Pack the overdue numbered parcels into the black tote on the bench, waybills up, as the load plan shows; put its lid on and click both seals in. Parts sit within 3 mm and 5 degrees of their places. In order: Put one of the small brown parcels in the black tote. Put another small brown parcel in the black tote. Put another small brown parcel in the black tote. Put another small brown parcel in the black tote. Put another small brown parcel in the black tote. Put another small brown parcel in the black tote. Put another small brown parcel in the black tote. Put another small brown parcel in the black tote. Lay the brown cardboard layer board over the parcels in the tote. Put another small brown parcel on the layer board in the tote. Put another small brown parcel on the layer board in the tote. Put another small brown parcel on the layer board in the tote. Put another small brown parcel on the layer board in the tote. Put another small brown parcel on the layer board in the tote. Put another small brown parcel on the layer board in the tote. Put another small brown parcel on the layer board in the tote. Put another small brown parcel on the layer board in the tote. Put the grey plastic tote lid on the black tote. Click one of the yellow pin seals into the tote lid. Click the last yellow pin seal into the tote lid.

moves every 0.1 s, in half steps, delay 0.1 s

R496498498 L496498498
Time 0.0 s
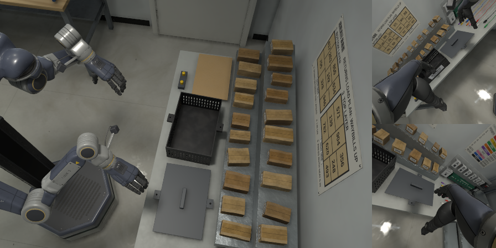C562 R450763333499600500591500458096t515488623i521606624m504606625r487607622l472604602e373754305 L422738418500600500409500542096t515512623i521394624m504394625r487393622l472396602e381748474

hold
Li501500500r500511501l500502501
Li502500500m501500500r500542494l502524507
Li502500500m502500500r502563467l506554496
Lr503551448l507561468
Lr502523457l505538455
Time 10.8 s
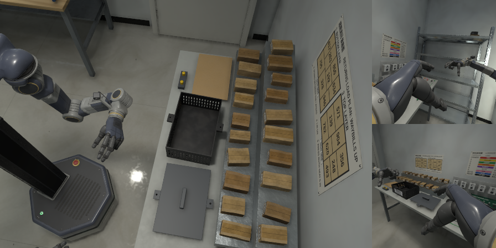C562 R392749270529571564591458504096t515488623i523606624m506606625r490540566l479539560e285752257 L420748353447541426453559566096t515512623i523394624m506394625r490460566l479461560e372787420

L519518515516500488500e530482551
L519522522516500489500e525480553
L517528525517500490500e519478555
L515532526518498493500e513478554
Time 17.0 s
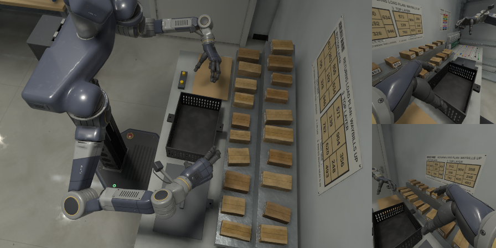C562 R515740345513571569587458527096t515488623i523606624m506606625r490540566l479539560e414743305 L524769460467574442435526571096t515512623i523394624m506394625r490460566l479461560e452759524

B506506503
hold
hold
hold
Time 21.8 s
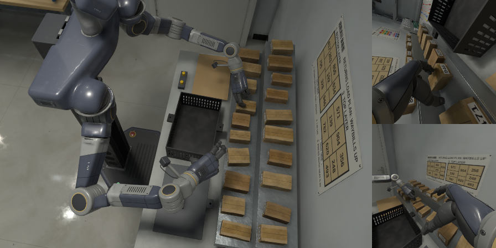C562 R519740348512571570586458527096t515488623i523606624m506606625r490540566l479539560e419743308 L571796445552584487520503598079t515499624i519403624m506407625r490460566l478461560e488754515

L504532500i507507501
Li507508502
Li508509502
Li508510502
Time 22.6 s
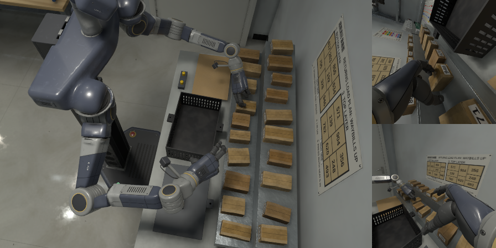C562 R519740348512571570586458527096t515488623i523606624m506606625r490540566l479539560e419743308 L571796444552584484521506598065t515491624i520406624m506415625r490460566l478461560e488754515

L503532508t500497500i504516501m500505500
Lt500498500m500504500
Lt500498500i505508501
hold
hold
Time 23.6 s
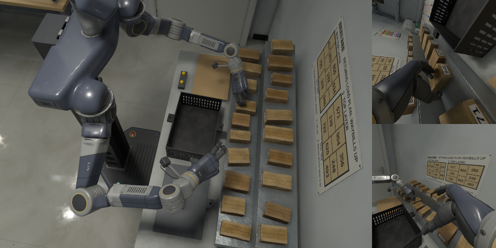C562 R519740348512570570586458527096t515488623i523606624m506606625r490540566l479539560e419743308 L571796444552584485520505598049t515480624i519409624m506425625r490460565l478461559e488754515

Li505514501r500500497l501499497
Lt499512502i505514501m501494502r500500502l500500502
Lt499514502i505516501m501493502r500499503l500500502
Li505518500
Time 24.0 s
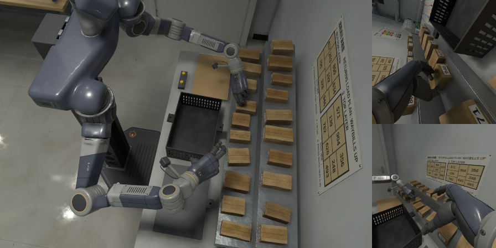C562 R519740348512570570586458527096t515488623i523606624m506606625r490540566l479539560e419743308 L571796444552584485520505598037t516472623i518410624m506429624r490460562l479460556e488754515

Li506520500r500500502l500500502
Li506523500
Li506524500
Li505524500l500501500
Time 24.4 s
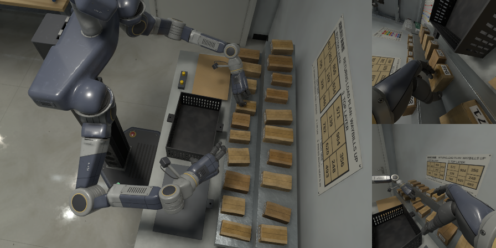C562 R519740348512570570586458527096t515488623i523606624m506606625r490540566l479539560e419743308 L571796443552584485520505598050t515483624i519412624m506424625r490460566l479460559e488754515

Li505527499
Li504528498
Li504529497
Li504530496
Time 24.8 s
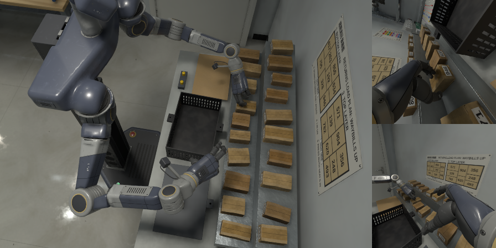C562 R519740347513570570586458527096t515488623i523606624m506606625r490540566l479539560e419743308 L571795443552584484520506598049t515484624i520415626m506423625r490460566l478461559e488754515

Li504530495
Li503529494
L503536519i502530494
L503526519i502528494
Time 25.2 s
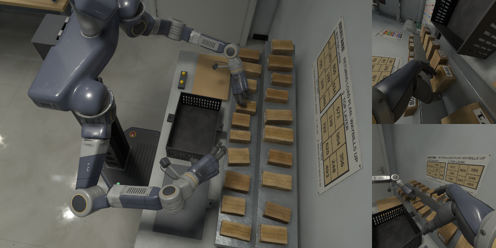C562 R519740347512570570586458527096t515488623i523606624m506606625r490540566l479539560e419743308 L571795442552584484520506598045t515484624i523423625m506423625r490460566l478461559e488754515

L504514520
L504510521i500512496
L501506518i502498501
L499500517i502492503
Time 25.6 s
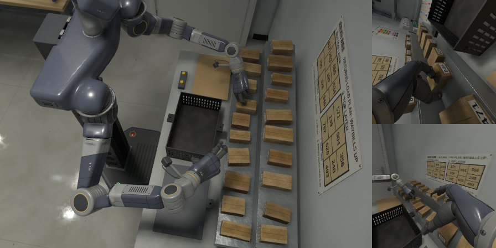C562 R520740348512571570586458528096t515488623i523606624m506606625r490540566l479539560e420743308 L572796446551585489520501598032t515484624i524450619m506423625r490460566l478461559e488753516

L499496517i502482505
L499498517i500480505
L500496515i499483504
L500482509i499486502
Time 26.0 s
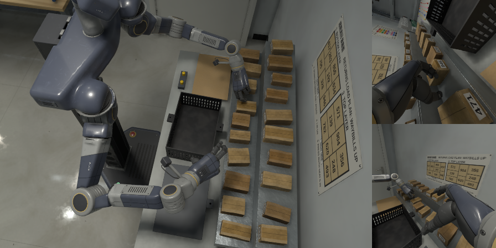C562 R519740348512571570586458527096t515488623i523606624m506606625r490540566l479539560e419743308 L572796449551585490520500598041t515484624i525431624m506423625r490460566l478461559e488753517

L500466500i499491501
L494464475500496500500i499497500
L486468452500494500500i499501500e515488496
L487478457500494500500e515490496
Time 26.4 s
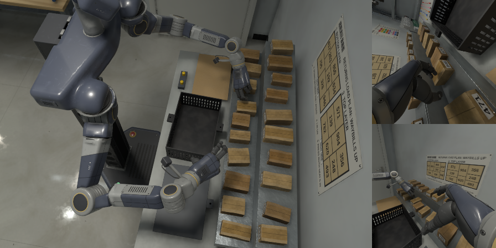C562 R519740348512571570586458527096t515488623i523606624m506606625r490540566l479539560e419743308 L572790446551585490518500598047t515484624i524421626m506423625r490460566l478461559e489751518

L493486473e511494496
L496494485498498499500e506498496
L495496491e503498497
Le502500496
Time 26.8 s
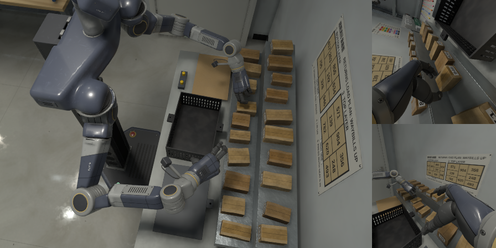C562 R519740348512571570586458527096t515488623i523606624m506606625r490540566l479539560e419743308 L571787440552585492516500599046t515484624i524423626m506423625r490460566l478461559e491750517

L497498501500500500500
hold
hold
L498498499497496501500t500508500i500492500m500492500
L498496499496490500500t500515500i500485500m500485500
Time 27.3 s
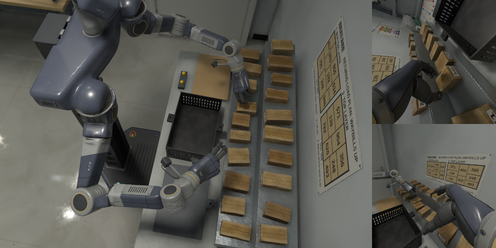C562 R519740348512571570586458527096t515488623i523606624m506606625r490540566l479539560e419743308 L570787440552585492515500599046t515484624i524422626m506423625r490460566l478461559e491750517

L500494500493484501500
L500494500489480504500
L500490500485474504500
L501490498483468503500
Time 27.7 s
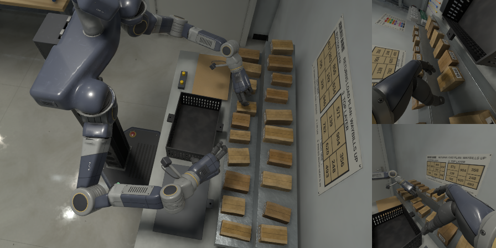C562 R519740348512571570586458527096t515488623i523606624m506606625r490540566l479539560e419743308 L571786439551586493502507600075t515498624i524408626m507408625r490460566l478461559e489752517

L501488498482466505500
L501488498482468505500
L501488498483468503500
L501490498483468503500
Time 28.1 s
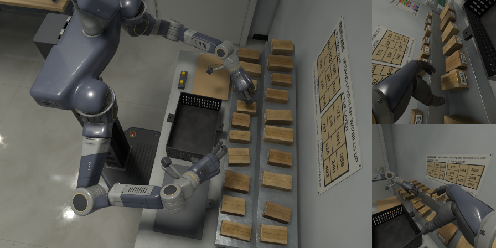C562 R519740348512571570586458527096t515488623i523606624m506606625r490540566l479539560e419743308 L571783439549587494477520595076t515499624i524408626m507408625r490460566l478461559e484757516

L501490498482468505500
L501488498482466505500
L501488498482466505500
L499490497482468505500
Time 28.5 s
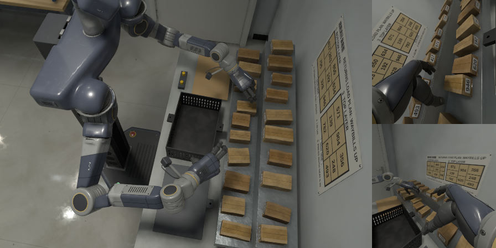C562 R519740348512571570586458527096t515488623i523606624m506606625r490540566l479539560e419743308 L572781438548588494454531583076t515499624i524408626m507408625r490460566l478461559e479763511

L500490500482468505500
L500490500483468503500
L501488498483468503500e489520466
L501488498484466506500e494516469
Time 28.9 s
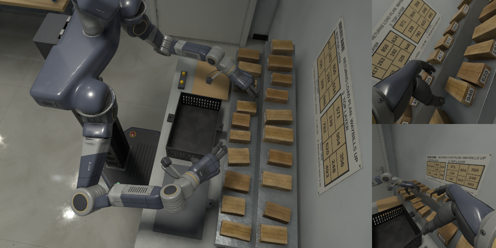C562 R519740348512571570586458527096t515488623i523606624m506606625r490540566l479539560e419743308 L572779438546589494434539565076t515499624i524408626m507408625r490460566l478461559e474769503

L501490498484466506500
L501490498482468505500
L500488500482468505500
L500488500483468503500
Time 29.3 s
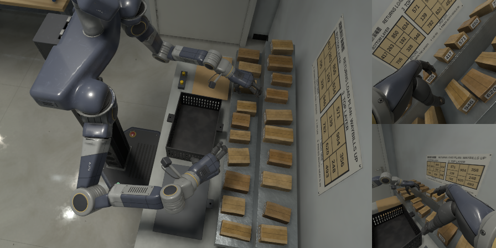C562 R519740348512571570586458527096t515488623i523606624m506606625r490540566l479539560e419743308 L573777437543590494419542541076t515499624i524408626m507408625r490460566l478461559e473773496

L501490498483466503500
L501492498483466503500
L501496498483466503500
L501500498485466504500
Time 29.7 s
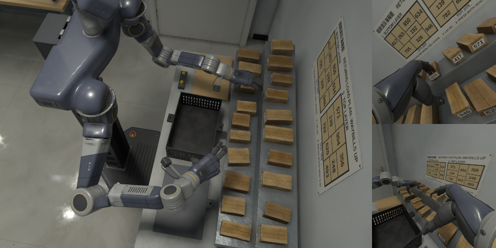C562 R519740348512571570586458527096t515488623i523606624m506606625r490540566l479539560e419743308 L573775437543590493411543514076t515499624i524408626m507408625r490460566l478461559e473774490

L501502498485466504500
L502502501486466502500
L500504500486466502500
L501504498486466502500
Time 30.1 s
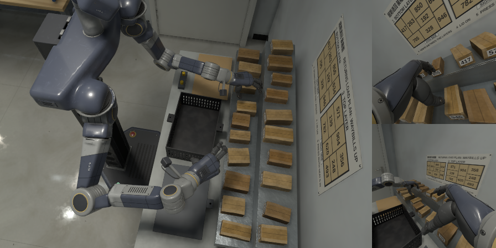C562 R519740348512571570586458527096t515488623i523606624m506606625r490540566l479539560e419743308 L574776436542591494410541485076t515499624i524408626m507408625r490460566l478461559e475774485

L501504498486466502500
L500502500486466502500
L500502500485466504500e532486483
L501502498485466504500
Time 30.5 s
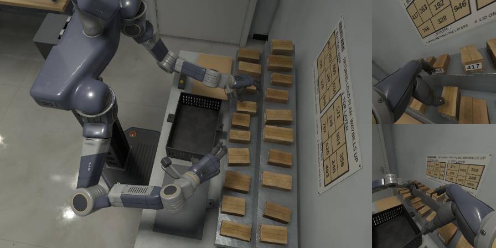C562 R519740348512571570586458527096t515488623i523606624m506606625r490540566l479539560e419743308 L574777435542591494416536458076t515499624i524408626m507408625r490460566l478461559e480773481

L501504498486466502500
L501504498486466502500
L502502501485466504500
L502502501485466504500
